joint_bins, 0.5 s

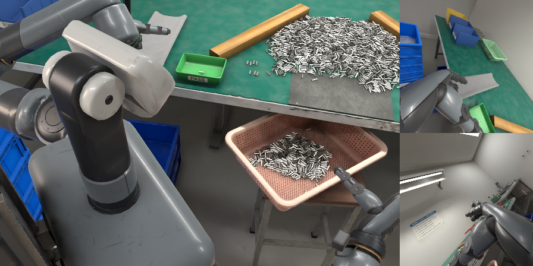R joints -9 41 -1 134 -139 10 -100, 488 -97 964, 45 89 5, 84 -44 33, 96, tips 17 -13 122, 29 106 124, 6 107 125, -18 107 121. L joints -63 62 86 144 -118 93 -22, 322 487 967, 84 23 -50, 46 -78 42, 71, tips 17 13 122, 29 -105 124, 6 -44 77, -13 -40 69. Torso joints 471. Camera -5 -308 1521, 35 58 -73, 85 -52 0

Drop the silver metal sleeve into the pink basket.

128 128 128 128 128 127 128 255 128 128 128 128 128 128 128 128 128 128 128 128 167 176 78 85 119 145 91 104 128 112 125 126 148 116 128 128 127 128 128 128 129
